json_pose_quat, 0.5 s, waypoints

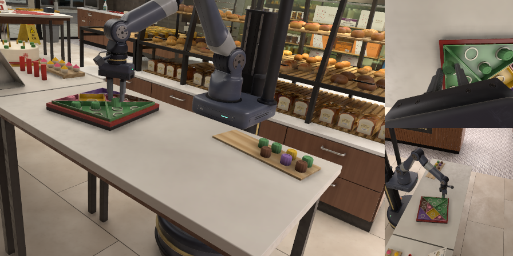R 559 -128 922, -1 0 -100, 45 -89 -1, 32. Base. Camera 1285 745 1269, -75 -55 -36, -62 78 11
{"arm": {"position": [0.559, -0.128, 0.922], "rotation": [0.003, -0.973, -0.231, 0.005], "gripper": 0.032}, "base": [0.000, 0.000, 0.000]}

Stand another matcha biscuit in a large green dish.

{"arm": {"position": [0.592, -0.197, 0.906], "rotation": [0.001, -0.973, -0.231, 0.004], "gripper": 0.027}}
